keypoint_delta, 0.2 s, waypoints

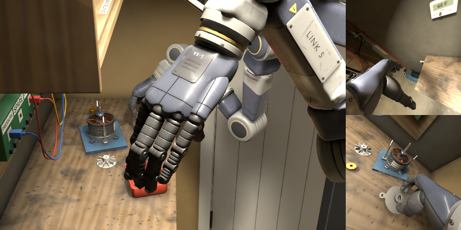R -93 766 1396, 1 100 0, -100 1 3, 38, tips 15 20 124, 23 73 125, 7 73 125, -10 40 66, -21 39 59. L -6 326 496, -8 100 6, 66 1 75, 96, tips 15 12 123, 21 -106 124, 4 -106 125, -13 -107 122, -28 -104 102. Base. Camera 1678, 0 48 88, 100 0 0

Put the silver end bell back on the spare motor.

R501512500492499500508499500t500504500i500496500m500495500r500500500l500500500 L500500500 B500500500
